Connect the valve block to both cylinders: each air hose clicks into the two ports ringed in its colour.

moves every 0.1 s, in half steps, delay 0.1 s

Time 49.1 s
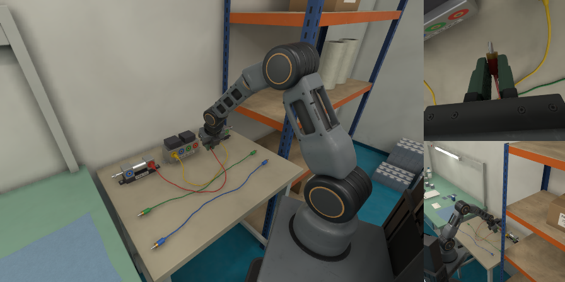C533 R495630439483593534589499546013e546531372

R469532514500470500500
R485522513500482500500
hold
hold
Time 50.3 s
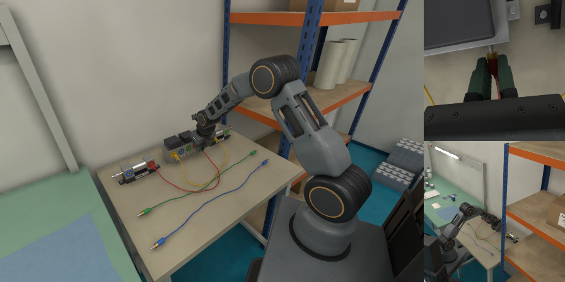C533 R485636446476592530578500562013e540539380

R480496523
R484496522
R482496522
R482496522
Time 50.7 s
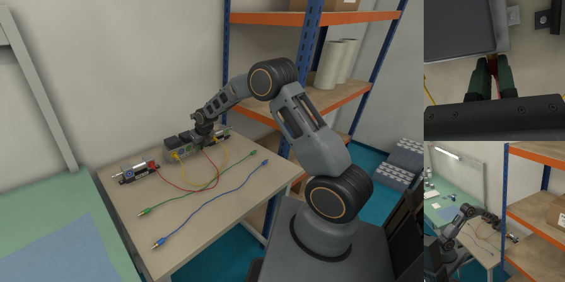C533 R484636447477593528578500562013e539540381

R483496520
R483496520
R482496522
hold
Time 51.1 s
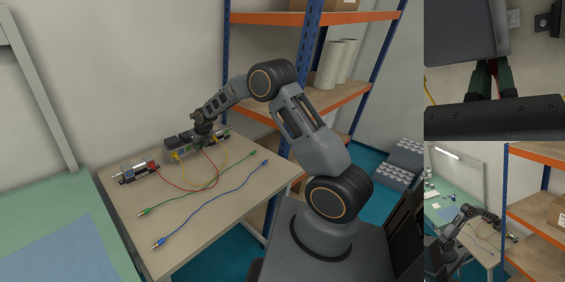C533 R483636448478593528578500562013e539541382

hold
R488498514
R495498506
R498500501
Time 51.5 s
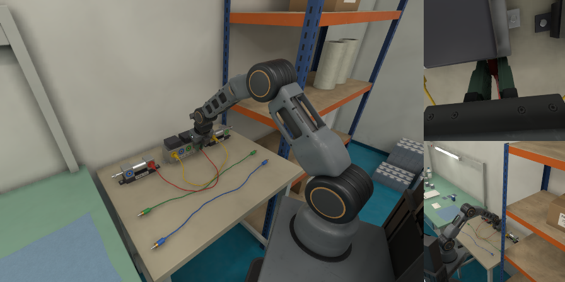C533 R483636448478593528578500563013e539541382

R501500497
hold
hold
R501500497500500500515
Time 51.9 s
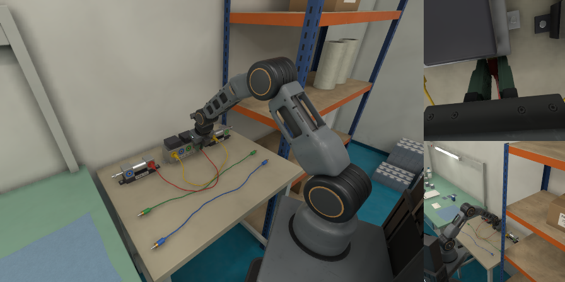C533 R483636448476592530578500562013e539540381

hold
hold
hold
hold
hold
